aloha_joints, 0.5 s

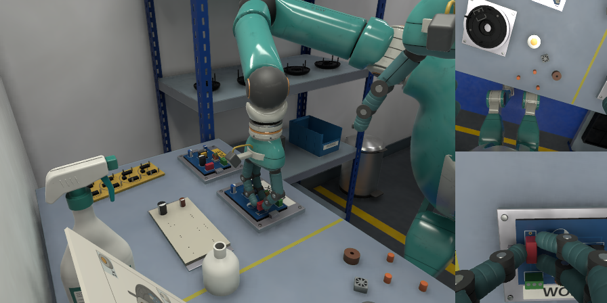R joints -37 115 55 125 -84 69 -30, 379 -350 47, 0 -2 -100, -22 -98 2, 6, tips 0 -12 146, 12 12 147, -12 11 147. L joints 145 32 -75 82 -64 98 -5, 431 -84 282, 0 0 -100, 0 -100 0, 126, tips 0 75 145, 12 -74 147, -12 -74 147. Torso joints 355. Camera 828 -15 435, -65 -62 -44, -68 73 -3
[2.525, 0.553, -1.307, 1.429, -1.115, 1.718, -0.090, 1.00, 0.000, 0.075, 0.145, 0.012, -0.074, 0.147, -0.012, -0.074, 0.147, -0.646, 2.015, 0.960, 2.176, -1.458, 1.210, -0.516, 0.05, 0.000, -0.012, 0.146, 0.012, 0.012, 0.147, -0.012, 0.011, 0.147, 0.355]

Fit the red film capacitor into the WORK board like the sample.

[2.525, 0.553, -1.307, 1.430, -1.115, 1.718, -0.090, 1.00, 0.000, 0.075, 0.145, 0.012, -0.074, 0.147, -0.012, -0.074, 0.147, -0.654, 2.023, 0.951, 2.171, -1.463, 1.194, -0.512, 0.00, 0.000, -0.006, 0.144, 0.012, 0.008, 0.146, -0.012, 0.006, 0.145, 0.355]
